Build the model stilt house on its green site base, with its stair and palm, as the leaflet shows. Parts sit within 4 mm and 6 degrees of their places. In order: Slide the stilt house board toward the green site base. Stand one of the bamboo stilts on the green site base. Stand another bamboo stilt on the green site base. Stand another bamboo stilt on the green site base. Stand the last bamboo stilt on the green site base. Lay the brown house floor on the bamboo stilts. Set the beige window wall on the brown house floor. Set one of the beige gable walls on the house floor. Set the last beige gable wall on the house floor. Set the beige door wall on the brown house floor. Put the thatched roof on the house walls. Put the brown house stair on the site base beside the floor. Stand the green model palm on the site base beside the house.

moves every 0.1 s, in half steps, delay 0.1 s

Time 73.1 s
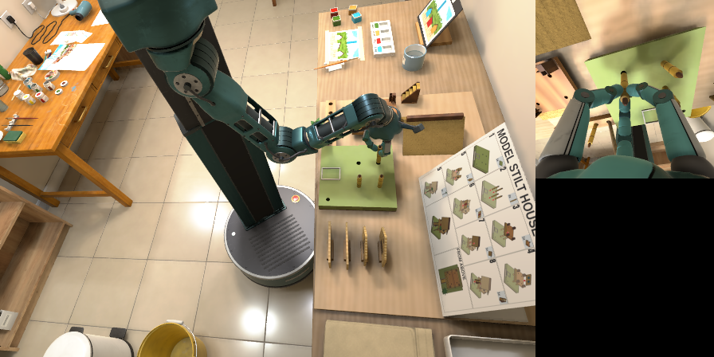C556 R545714400500600500421500439008t500488652i510506652m488507652e471684392

R506512499
R500516500
R499522502
R500524500
R500522500
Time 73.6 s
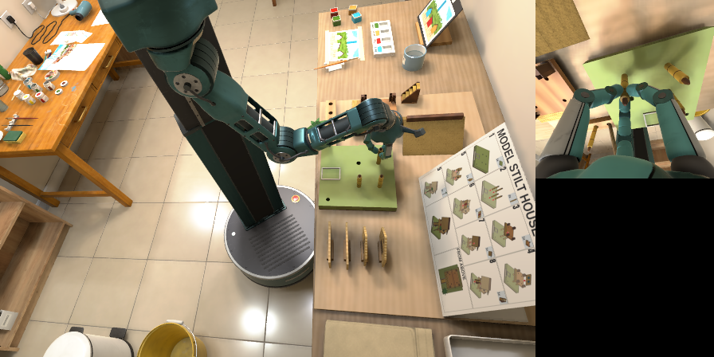C556 R545718400498600501421499439008t500488652i510506652m488507652e471685392

R500520500
R500516500
R500510500
hold
hold
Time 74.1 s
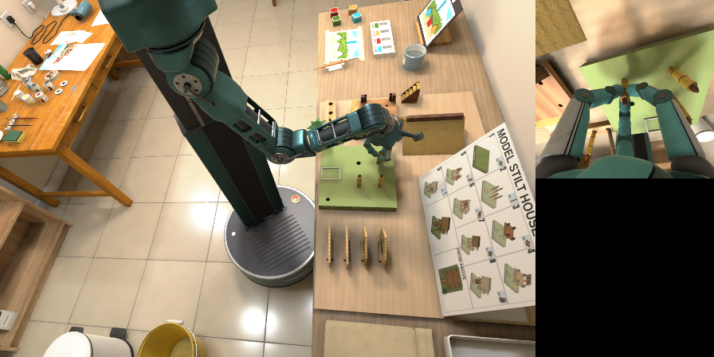C556 R545721400498600501421499439008t500488652i510506652m488507652e470685392

Rt500507496i490494494m510494494
R500500500t500501500i499500500m501500500
R500498500t500499500i501500500m499500500
Rt500498500i501501500m499501500
Rt500498499i501501499m499501499
Rt500498499i502501499m498501499
Rt500492500i508505500m493504500
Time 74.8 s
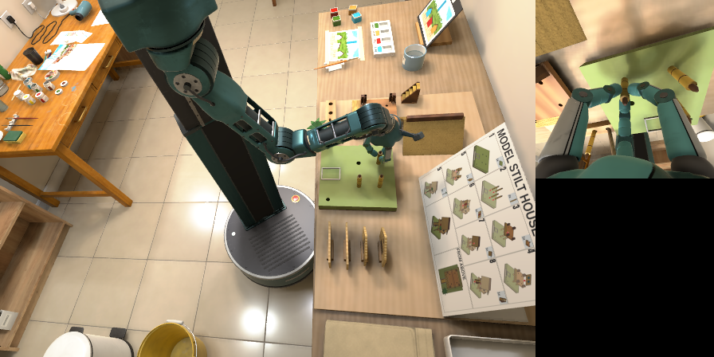C556 R545721400498600501421499439014t500485652i513507652m486508652e470685392

Rt500492501
Rm496503501
R500492500e502490501
R500480500e502476501
R500464500e500462500
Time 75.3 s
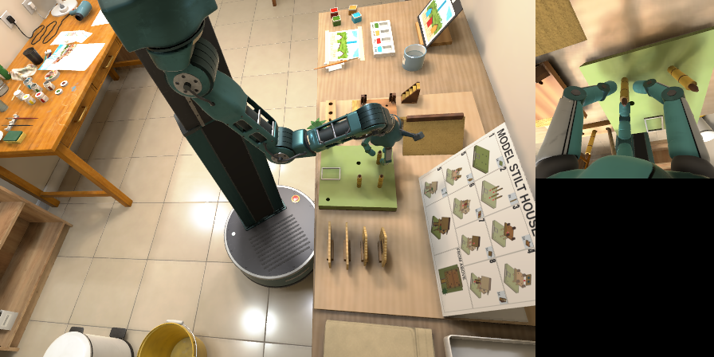C556 R545720400498600501421499439030t500477652i520512652m480512652e470683392

R500452500e503456500
R500442500e506454499
R500448500e504456501
R500456500e502456501
R498460499e500456500
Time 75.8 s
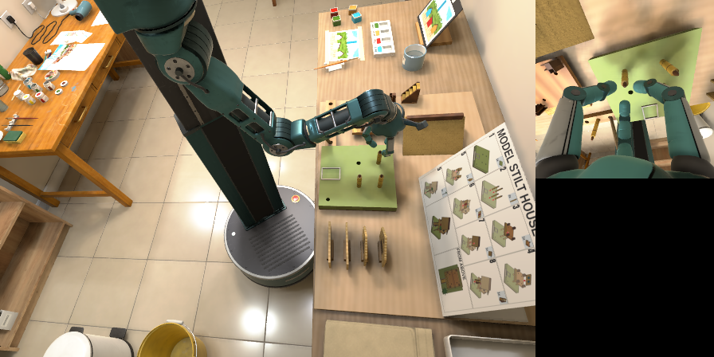C556 R545708400498600501421499438030t500477652i520512652m480512652e471674392

R500458500e500456500
R500456500e502456501
R500458500e502456501
R500458500e500456500
R500462500e500456500
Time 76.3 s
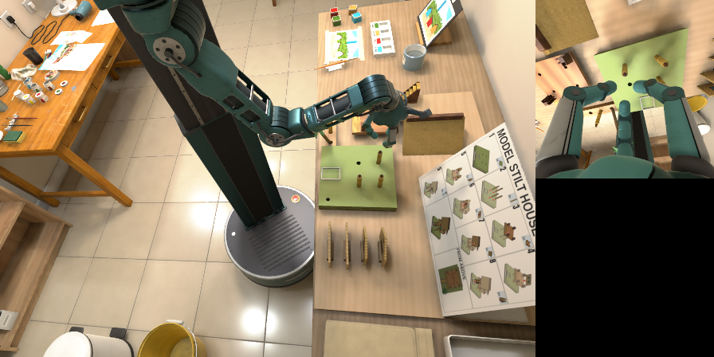C556 R545696400498600501421499439030t500477652i520512652m480512652e471660392

R500472500e497460500
hold
hold
hold
hold
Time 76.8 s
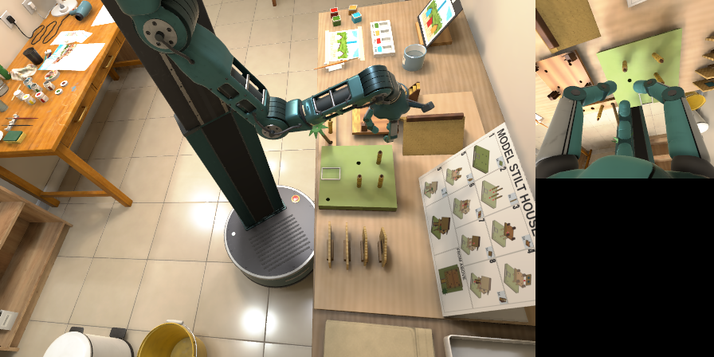C556 R545692400498600501421499439030t500477652i520512652m480512652e470655392

hold
R483506522500494500500
R466514549500484500500
R448524573500476500500
R439530585500472500500
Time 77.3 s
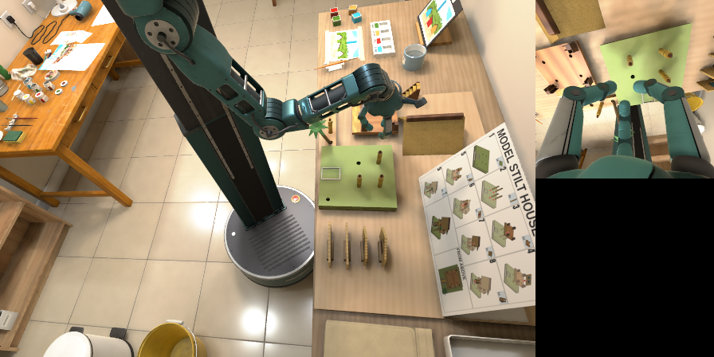C556 R541694407498600501426499433030t500477652i520512652m480512652e467657394

R433532590500470500500
R433532590501470498500
R434534588501470498500
R433534587501470498500
R431538583502468497500
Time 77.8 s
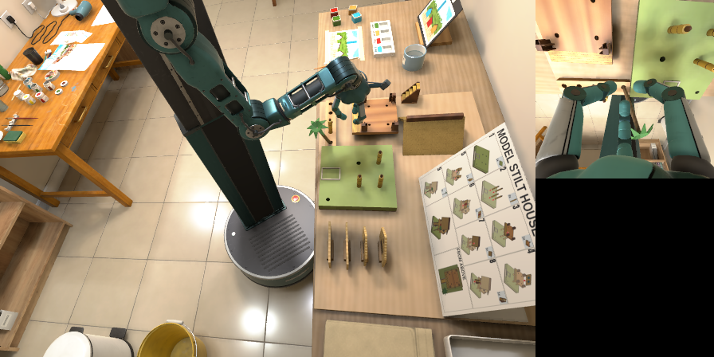C556 R522703432499600500449500414030t500477652i520512652m480512652e452661400

R429546572502470497500
R439562542501478498500
R455572514501486498500
R477568498
R492554497
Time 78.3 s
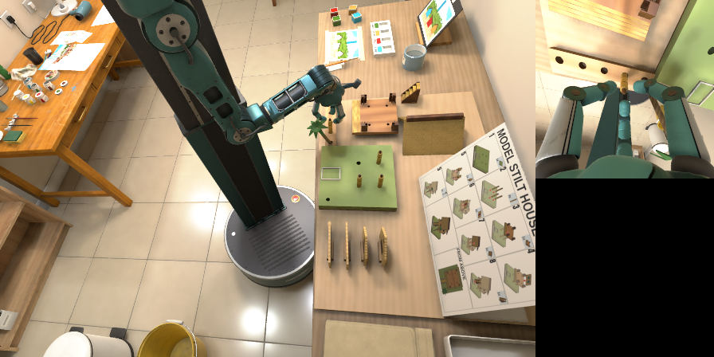C556 R509719442501600500464501407030t500477652i520512652m480512652e442663398

R501530498
R500510500500498500500
R500500500
hold
hold
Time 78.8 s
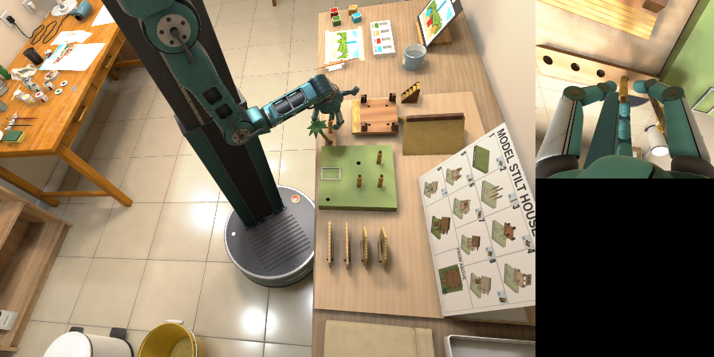C556 R509723442501600501465501406030t500477652i520512652m480512652e442663398

R502498501502502501500
R503496502
hold
hold
hold
Rt500505500i496498500m504497500
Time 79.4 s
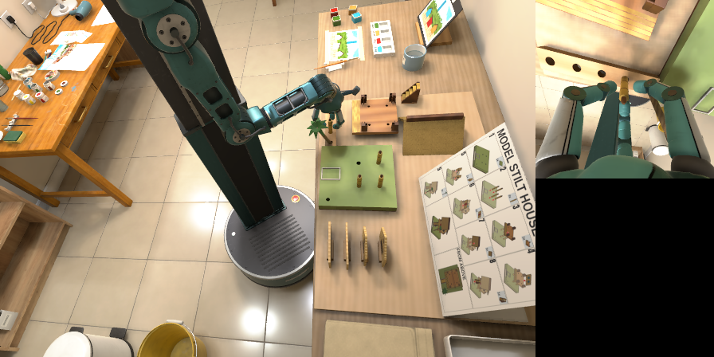C556 R509722442501600501464502407030t500477652i520512652m480512652e442663398

hold
Rt500505500i496498500m505497500
Rt500505500i496497500m505497500
Rt500505500i496497500m505497500
Rt500505500i496497500m505497500
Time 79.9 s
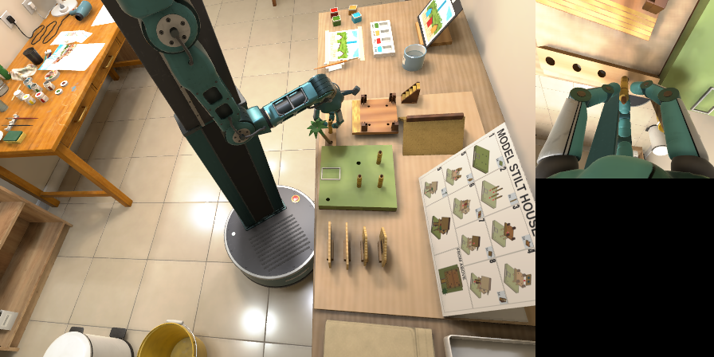C556 R509722442501600501464502407017t500484652i516509653m486508653e442663398

Rt500505500i495497500m505497500
Rt500501500i499499500m501499500
Rt500506497i492495495m508495495
Rt500511493i484491490m516491489
Rt500516490i480488486m521488485
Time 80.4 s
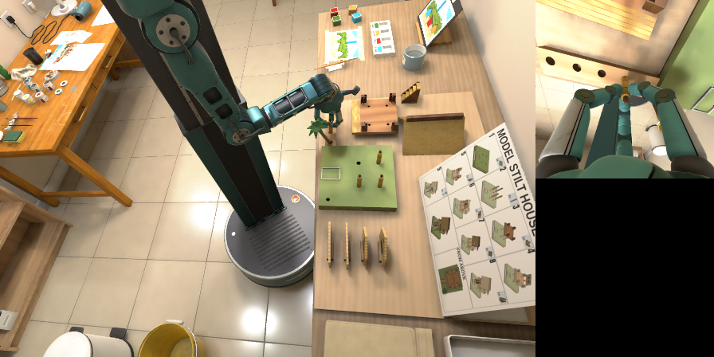C556 R509722442501600501464502407010t500488652i513507652m489506653e442663398

Rt500515491m520489486
R500486500t500514492m519489487
R500460500i481489488
R511436496499506502500
R530422487499514502500
